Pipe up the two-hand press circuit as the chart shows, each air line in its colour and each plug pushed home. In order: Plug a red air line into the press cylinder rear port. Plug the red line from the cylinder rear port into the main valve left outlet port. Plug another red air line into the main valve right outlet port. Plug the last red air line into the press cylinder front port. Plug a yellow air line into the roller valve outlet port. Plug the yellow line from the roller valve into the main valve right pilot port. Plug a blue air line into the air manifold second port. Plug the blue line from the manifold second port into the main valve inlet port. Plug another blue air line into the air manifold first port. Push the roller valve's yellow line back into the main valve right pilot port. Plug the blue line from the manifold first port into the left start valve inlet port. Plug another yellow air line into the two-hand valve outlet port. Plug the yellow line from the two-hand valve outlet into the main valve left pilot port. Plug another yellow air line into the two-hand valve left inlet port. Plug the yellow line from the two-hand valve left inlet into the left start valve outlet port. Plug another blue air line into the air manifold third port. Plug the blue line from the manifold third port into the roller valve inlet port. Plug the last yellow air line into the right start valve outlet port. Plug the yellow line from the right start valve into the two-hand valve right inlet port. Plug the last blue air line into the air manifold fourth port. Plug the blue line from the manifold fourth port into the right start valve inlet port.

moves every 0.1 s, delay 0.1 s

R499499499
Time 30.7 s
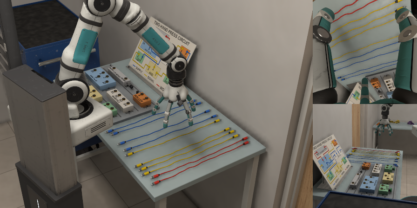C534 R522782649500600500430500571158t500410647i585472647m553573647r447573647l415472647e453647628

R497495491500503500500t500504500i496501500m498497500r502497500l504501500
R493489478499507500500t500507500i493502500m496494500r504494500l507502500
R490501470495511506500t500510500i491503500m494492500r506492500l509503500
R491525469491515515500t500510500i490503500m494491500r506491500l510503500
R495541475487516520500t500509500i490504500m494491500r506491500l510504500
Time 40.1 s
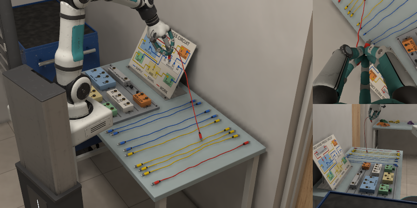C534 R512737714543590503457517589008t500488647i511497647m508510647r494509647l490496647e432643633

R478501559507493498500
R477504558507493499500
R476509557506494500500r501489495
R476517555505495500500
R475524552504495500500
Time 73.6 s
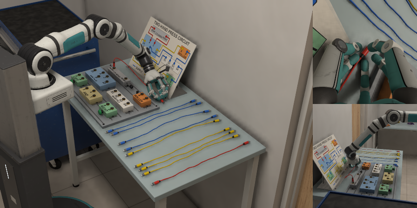C534 R509834763541571442410522463029t500477647i521493647m513518647r487518647l483493645e433723740

Rl495500502
Rl494500502
Rr499500500l493500502
Rt500502500i498500500m498498500r500498500l496501502
R499503497t500506500i495501500m496495500r502496500l501502502
R499504497t500509500i491503500m494492500r504493501l504503502
R499504498t500511500i490503500m496495500r506492501l506504502
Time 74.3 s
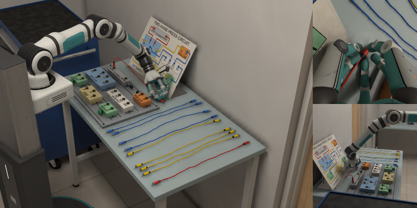C534 R509834763541571443410522463019t500482647i518494647m510514647r490515646l487493646e433723740

R498503499t500506500i494502500m496495499r502496500l502503501
R498503499i497501499m498497499
R498502499t500506497i492503496m494492496r504493496l506503496
R498502500t500507496i491503495m493491495r504492496l508504496
R498502500m494492495l507504496
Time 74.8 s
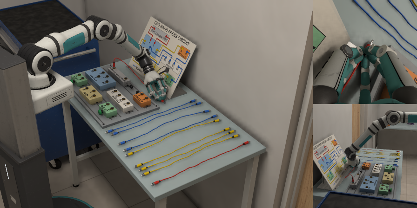C534 R508835763540571442409522463006t500488647i510497646m507509647r495510646l491496646e433725740

R499502500
Rr503493496
hold
R499500499
R499495499
R499487499
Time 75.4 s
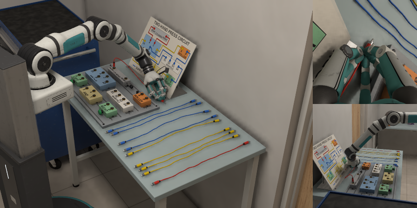C534 R508836764540571442410522463006t500488647i510496646m507508646r495509646l491496646e433725740

R500473499
R500464499
R500474499t500502499i499501499m499499499r500498499l501502499
Rt500505498i494502497m496495497r503494497l506503497
R500499498t500506497i493503496m495494496r504493496l507503496
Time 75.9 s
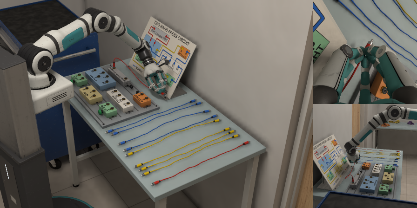C534 R508824764541571442410522463007t500488647i510496646m507509647r494510646l490496646e432715739

hold
Rt500501500i500500501m499500500r500498500l500501500
hold
hold
R494483503501500496500i499501499m499499499r501497499
